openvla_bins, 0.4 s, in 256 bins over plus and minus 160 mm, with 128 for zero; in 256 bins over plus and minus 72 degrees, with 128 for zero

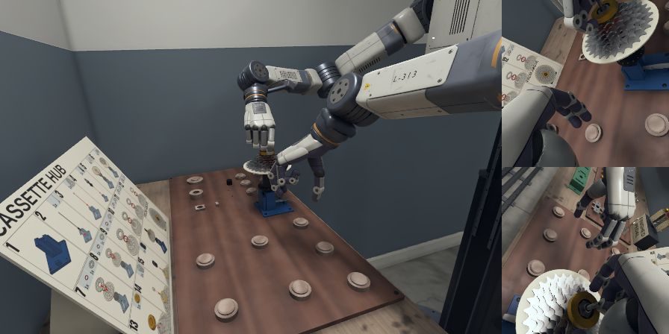R 42 -37 711, 4 94 35, 12 34 -93, 29, tips 16 16 107, 16 78 107, 6 44 74, -10 41 66, -21 39 60. L 102 54 561, 5 94 34, 85 14 -51, 61, tips 15 -8 124, 24 -85 125, 6 -85 125, -10 -40 66, -21 -39 60. Base. Camera 1210, -5 -94 -34

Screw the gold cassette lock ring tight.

128 130 128 125 81 111 78 128 128 128 128 128 128 128 128 128 128 128 128 128 128 128 128 128 128 128 128 128 164 128 128 128 128 128 128 128 128 128 128 128 128 128 128 128 128 128 128
